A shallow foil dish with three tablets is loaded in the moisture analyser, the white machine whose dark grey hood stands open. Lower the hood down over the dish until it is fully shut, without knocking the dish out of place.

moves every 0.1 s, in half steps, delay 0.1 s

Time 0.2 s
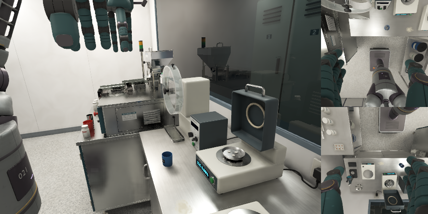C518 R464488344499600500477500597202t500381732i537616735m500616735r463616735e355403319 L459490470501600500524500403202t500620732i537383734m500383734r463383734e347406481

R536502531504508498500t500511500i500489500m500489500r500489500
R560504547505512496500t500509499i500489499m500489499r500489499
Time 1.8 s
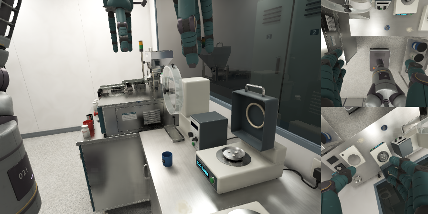C518 R527499391514598515529482594105t500425732i537558734m500558734r463558734e404421349 L459490470501600500524500403202t500620732i537383734m500383734r463383734e346406481

R586522562513528488500t500512500i500488500m500488500r500488500
R585522560513530488500t500512500i500488500m500488500r500488500
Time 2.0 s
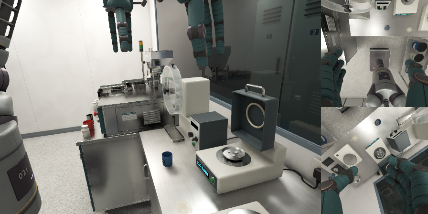C518 R536501397517597516537478590091t500431732i537551735m500551735r463551735e411426354 L459490471501600500524500403202t500620732i537383734m500383734r463383734e346406481

R584522559514532488500t500512500i500488500m500488500r500488500
R582524559514534486500t500512500i500488500m500488500r500488500
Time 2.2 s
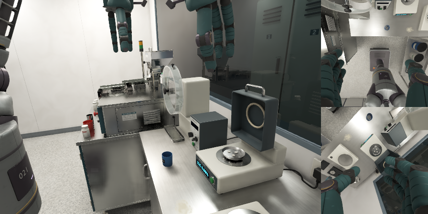C518 R544504404521596518547474585077t500438732i537544734m500544734r463544734e416432358 L459490471501600500524500403202t500620732i537383734m500383734r463383734e346406481

R582526558514536486500t500512500i500495500m500495500r500495500
R576526555514536486500t500512500i500495500m500495500r500495500
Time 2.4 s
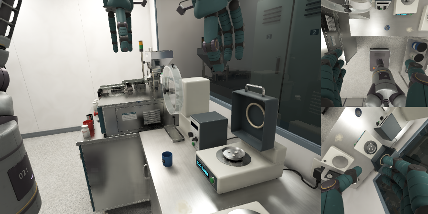C518 R553507410527594519556469577064t500444732i537537735m500537735r463537735e421437363 L459490471501600500524500403202t500620732i537383734m500383734r463383734e346406481

R570526549514536486500t500512500i500498500m500498500r500498500
R563526544514534486500t500512500
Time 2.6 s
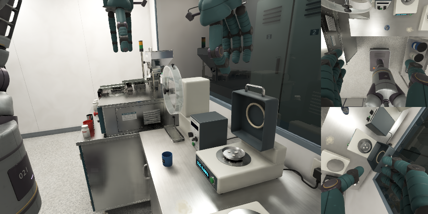C518 R561510415532593519564464568056t500451732i537535734m500535734r463535734e425443368 L459490471501600500524500403202t500620732i537383734m500383734r463383734e346406481

R556526538514534488500t500501500
R551528531514536488500t500506498i500496499m500496499r500496499
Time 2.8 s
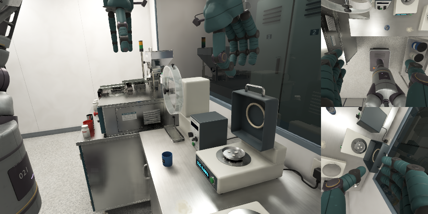C518 R568513420537591519570459558048t500458732i537534734m500534734r463534734e428447372 L459490471501600500524500403202t500620732i537383734m500383734r463383734e346406481

R545528525514536488500t500503500i500499500m500499500r500499500
R537528522514534486500t500505500
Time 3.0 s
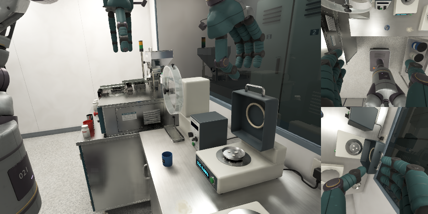C518 R573516423542589518576455546046t500459731i537533734m500533734r463533734e429451375 L459490471501600500524500403202t500620732i537383734m500383734r463383734e346406481

R528524515513530488500i500502501m500502501r500502501
R519520510509526490500t500504499i500499500m500499500r500499500
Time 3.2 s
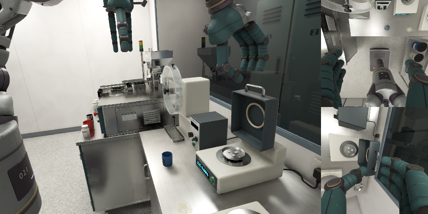C518 R577519425547587517579450535043t500461732i537533734m500533734r463533734e429451377 L459490471501600500524500403202t500620732i537383734m500383734r463383734e346406481

R510514504506518493500t500511497i500495499m500495499r500495499
R503508503504512494500t500501500i500501500m500501500r500501500
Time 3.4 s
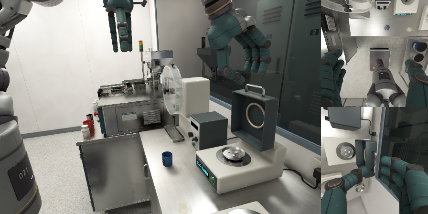C518 R579522426550585515581448527041t500463731i537533735m500533735r463533735e429451379 L459490471501600500524500403202t500620732i537383734m500383734r463383734e346406481

R501500497t500499501
R498496496501502497500
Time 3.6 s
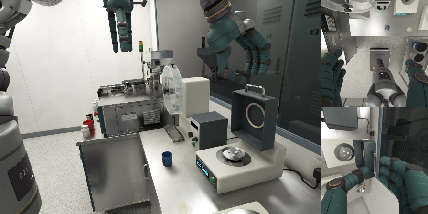C518 R580523427552584514581446523036t500467730i537531734m500531734r463531734e428450380 L459490471501600500524500403202t500620732i537383734m500383734r463383734e346406481

hold
R496498500
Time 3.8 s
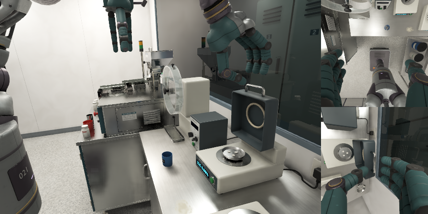C518 R580523426553584514581446523041t500464731i537534734m500534734r463533734e427450380 L459490471501600500524500403202t500620732i537383734m500383734r463383734e346406481

hold
R498498501t500503500i500497500m500497500r500497500
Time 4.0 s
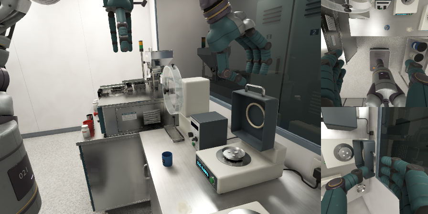C518 R580523426553584514581446523041t500464732i537534735m500534735r463534735e427449380 L459490471501600500524500403202t500620732i537383734m500383734r463383734e346406481

R502506499t500504500i500495500m500495500r500495500
R509516501t500504500
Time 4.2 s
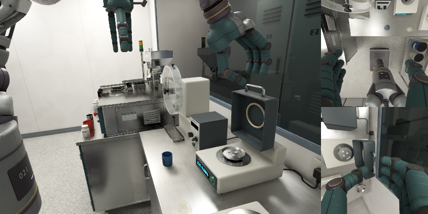C518 R581523427553584514581445523039t500465732i537533735m500533735r463533735e427450380 L459490471501600500524500403202t500620732i537383734m500383734r463383734e346406481

R517530504t500504500i500495500m500495500r500495500
R523536504t500504500i500495500m500495500r500495500
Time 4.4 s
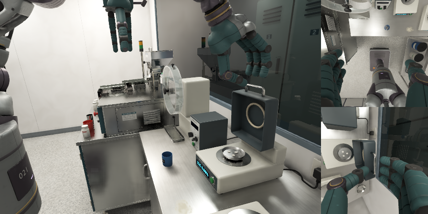C518 R582525427552584514581446523033t500468732i537529734m500529734r463529734e429452381 L459490471501600500524500403202t500620732i537383734m500383734r463383734e346406481

R521538504t500504500i500495500m500495500r500495500
R519530503t500504500i500495500m500495500r500495500
